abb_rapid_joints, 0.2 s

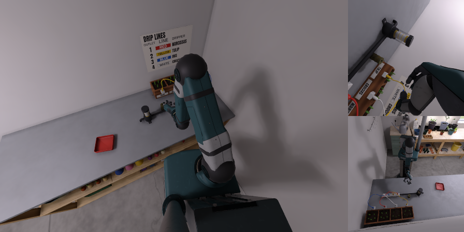R joints -18 44 141 -82 -79, 536 124 1076, 90 -33 -30, 35 94 1, 13, tips 17 27 106, 17 67 108, 7 43 74. Torso joints 806. Base. Camera 8 166 1742, 52 -6 -85, -10 -99 0
MoveAbsJ [-18.1,43.8,141.1,-81.7,-79.0], vmax, fine, tool0;
g_MoveTo 13.4;
Set_thumb [16.9,26.9,106.3];
Set_index [17.2,67.2,107.7];
Set_middle [6.6,43.5,73.9];
Set_torso [805.5];
Set_base [0.0,0.0,0.0];

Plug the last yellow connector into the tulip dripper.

MoveAbsJ [-17.9,45.8,142.3,-86.9,-81.7], vmax, fine, tool0;
Set_thumb [16.9,26.2,106.3];
Set_index [17.1,68.0,107.9];
Set_middle [6.6,43.5,74.0];
